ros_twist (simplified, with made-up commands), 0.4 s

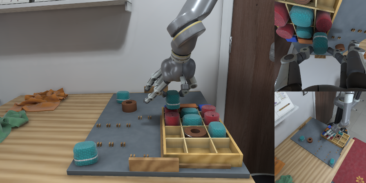R 555 174 162, 16 -51 -84, 97 25 4, 44, tips 0 -35 175, 30 102 174, 0 32 178, -30 95 176. Camera 504 932 423, 23 -92 -31, -97 -22 -6

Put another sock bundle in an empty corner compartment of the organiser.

twist: {linear: {x: -0.181, y: 0.207, z: -0.004}, angular: {x: -0.01, y: 0.00, z: -0.15}}
gripper: {position: 0.029}
thumb: {thumb_x: 0.000, thumb_y: 0.000, thumb_z: 0.000}
index: {index_x: 0.000, index_y: 0.000, index_z: 0.000}
middle: {middle_x: 0.000, middle_y: 0.000, middle_z: 0.000}
ring: {ring_x: 0.000, ring_y: 0.000, ring_z: 0.000}
